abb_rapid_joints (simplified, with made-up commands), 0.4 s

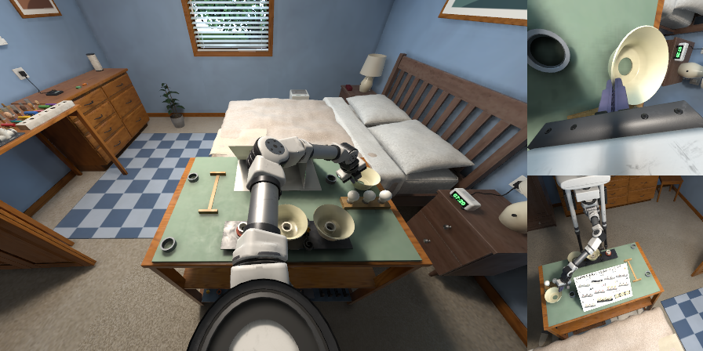R joints -4 97 113 73 72 37 -83, 813 -420 67, 19 -51 -84, 28 -79 54, 2. Torso joints 664. Base. Head 0 45. Camera 251 0 658, 71 0 -71, 0 -100 0
MoveAbsJ [-3.5,96.6,113.5,73.1,72.4,37.1,-83.0], v10, fine, tool0;
g_MoveTo 2.3;
Set_torso [663.6];
Set_base [0.0,0.0,0.0];
Set_head [-0.1,44.9];

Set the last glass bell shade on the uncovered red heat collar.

MoveAbsJ [-6.3,102.6,109.8,76.9,69.3,41.6,-84.0], v200, fine, tool0;
g_MoveTo 0.0;
Set_base [-0.1,0.1,0.0];
